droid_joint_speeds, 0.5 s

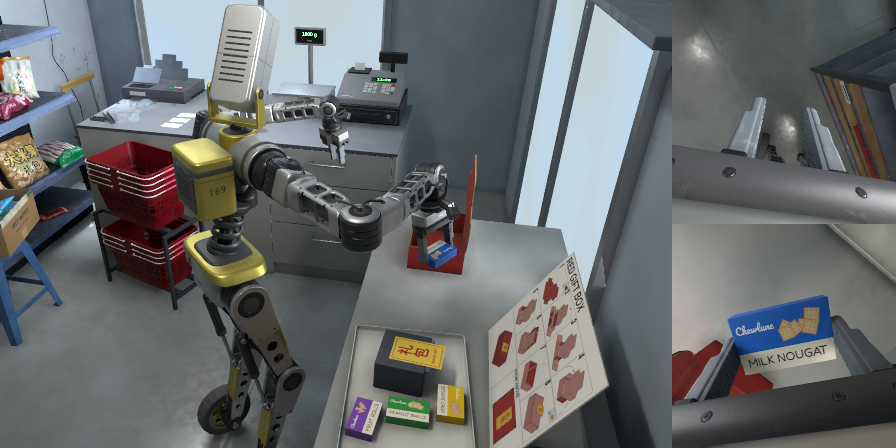R joints 73 92 -69 114 81 -92 106, 354 -465 1032, 9 -17 -98, -99 -11 -7, 85. L joints 73 43 -67 92 68 -94 49, 528 230 1002, 20 3 -98, 9 -100 -1, 36. Torso joints 461. Base. Camera -566 -1323 1801, 50 71 -49, 82 -57 1

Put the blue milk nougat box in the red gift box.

[0.11, -0.93, -0.10, -0.48, -0.29, -0.10, -0.36, 0.26, 0.00, 0.00, 0.00, 0.00, 0.00, 0.00, 0.00, 0.67, -0.002, 0.000, 0.000, 0.000]
